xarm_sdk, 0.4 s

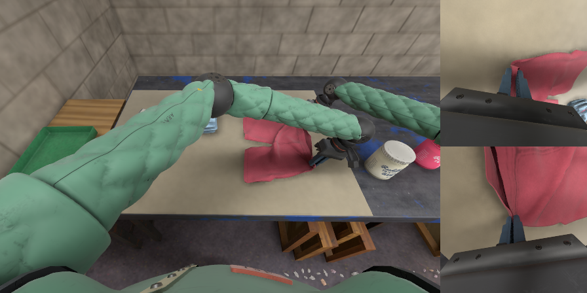R 797 -401 855, 0 34 -94, 1 94 34, 3. L 572 -391 855, 0 34 -94, 1 94 34, 11. Base. Head 0 52. Camera 139 -9 1521, 62 0 -79, 0 -100 -1
right.set_servo_cartesian([796.9, -400.6, 855.3, 160.4, 0.1, 179.6])
right.set_gripper_position(23)
left.set_servo_cartesian([571.5, -390.8, 854.9, 159.9, 0.0, 179.7])
left.set_gripper_position(85)
base.move(0.0, 0.0, 0.0)
head.move(0.0, 51.5)

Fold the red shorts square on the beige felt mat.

right.set_servo_cartesian([797.2, -405.5, 855.3, 159.4, 0.0, 179.6])
right.set_gripper_position(0)
left.set_servo_cartesian([571.9, -394.3, 854.4, 160.4, -0.1, 179.7])
left.set_gripper_position(43)
base.move(0.1, 0.0, 0.0)
